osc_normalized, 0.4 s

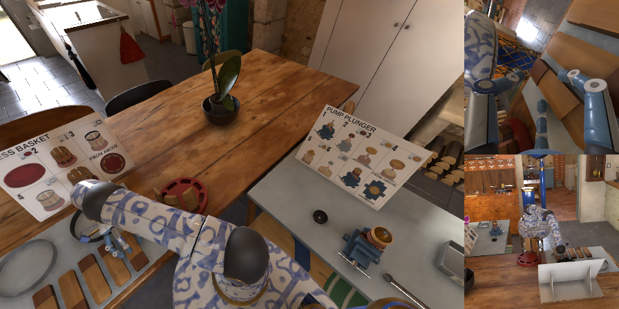R 404 211 827, -84 0 -54, 54 0 -84, 63, tips 0 -39 147, 34 18 147, -34 20 147. Base. Camera -5 97 1586, 46 -46 -76, -70 -71 0

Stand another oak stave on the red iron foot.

[-0.003, -0.062, -0.030, 0.000, 0.000, 0.000, 0.11, 0.000, 0.000, 0.000, 0.000, 0.000, 0.000, 0.000, 0.000, 0.000, 0.000, 0.000, 0.000]
